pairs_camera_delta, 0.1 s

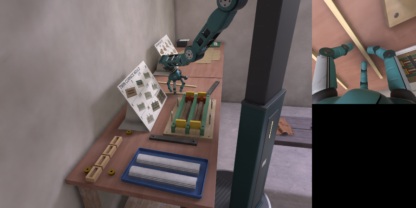R 139 -91 1571, 7 88 47, -94 21 -25, 47, tips 0 -39 152, 16 9 153, -33 19 152. Base. Camera 701, -8 -88 -47

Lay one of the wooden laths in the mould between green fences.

position x=+0 y=+8 z=+4 rotation rx=+0.0 ry=-0.1 rz=+0.1 thumb thumb_x=+0 thumb_y=+0 thumb_z=+0 index index_x=+0 index_y=+0 index_z=+0 middle middle_x=+0 middle_y=+0 middle_z=+0 | base forward=+0 left=+0 turn_left=+0.0
